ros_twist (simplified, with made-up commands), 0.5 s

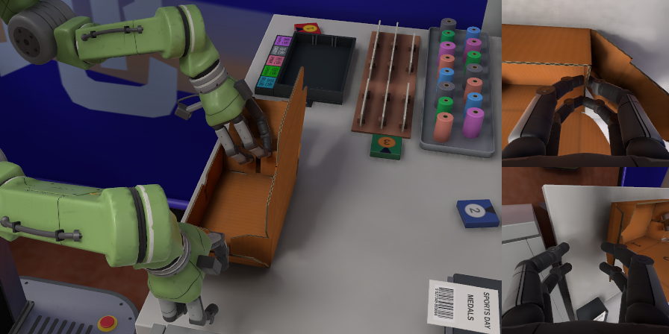R 516 -230 85, 11 48 -87, 2 87 49, 46, tips 18 -31 146, 18 31 147, -18 31 147, -18 -31 147. L 517 104 55, 50 1 -87, -1 100 0, 0, tips 18 5 145, 18 -7 145, -18 -7 146, -18 2 142. Base. Camera 722 -829 805, -18 75 -63, 98 22 -1

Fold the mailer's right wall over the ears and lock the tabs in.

right_twist: {linear: {x: -0.001, y: 0.017, z: 0.005}, angular: {x: -0.01, y: 0.02, z: 0.01}}
right_gripper: {position: 0.046}
right_thumb: {thumb_x: 0.000, thumb_y: 0.000, thumb_z: 0.000}
right_index: {index_x: 0.000, index_y: 0.000, index_z: 0.000}
right_middle: {middle_x: 0.000, middle_y: 0.000, middle_z: 0.000}
right_ring: {ring_x: 0.000, ring_y: 0.000, ring_z: 0.000}
left_twist: {linear: {x: 0.000, y: 0.000, z: 0.000}, angular: {x: 0.00, y: 0.00, z: 0.00}}
left_gripper: {position: 0.000}
left_thumb: {thumb_x: 0.000, thumb_y: 0.000, thumb_z: 0.000}
left_index: {index_x: 0.000, index_y: 0.000, index_z: 0.000}
left_middle: {middle_x: 0.000, middle_y: 0.000, middle_z: 0.000}
left_ring: {ring_x: 0.000, ring_y: 0.000, ring_z: 0.000}
cmd_vel: {linear: {x: 0.000, y: 0.000}, angular: {z: 0.000}}
